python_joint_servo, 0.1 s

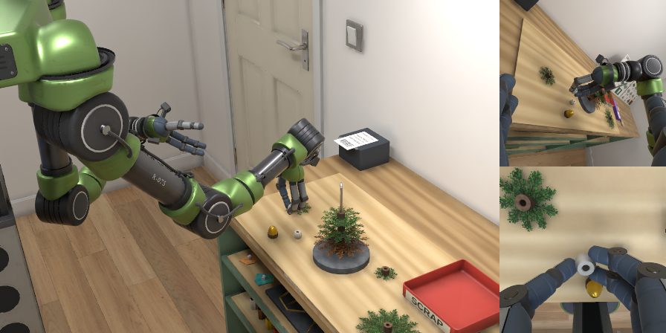R joints -23 33 68 38 -89 110, 608 72 75, 0 0 -100, 11 -99 0, 10, tips 0 -14 145, 12 14 146, -12 13 147. L joints 49 -12 113 113 -102 67, 448 289 222, 81 -54 -22, -19 -60 77, 126, tips 0 75 145, 12 -74 147, -12 -74 147. Torso joints 621. Base. Camera -57 -1266 1005, 34 81 -48, 91 -41 -6
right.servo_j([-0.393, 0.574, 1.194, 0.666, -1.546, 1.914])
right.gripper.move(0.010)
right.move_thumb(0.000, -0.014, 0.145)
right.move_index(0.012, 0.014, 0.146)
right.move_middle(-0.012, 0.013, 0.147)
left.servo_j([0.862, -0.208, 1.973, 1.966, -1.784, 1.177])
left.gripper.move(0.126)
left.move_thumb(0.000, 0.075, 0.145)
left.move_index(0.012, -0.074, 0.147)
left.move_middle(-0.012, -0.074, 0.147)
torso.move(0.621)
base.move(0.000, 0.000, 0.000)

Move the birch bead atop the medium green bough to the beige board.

right.servo_j([-0.409, 0.583, 1.073, 0.672, -1.476, 1.812])
right.gripper.move(0.000)
right.move_thumb(0.000, -0.007, 0.142)
right.move_index(0.012, 0.007, 0.144)
right.move_middle(-0.012, 0.006, 0.145)
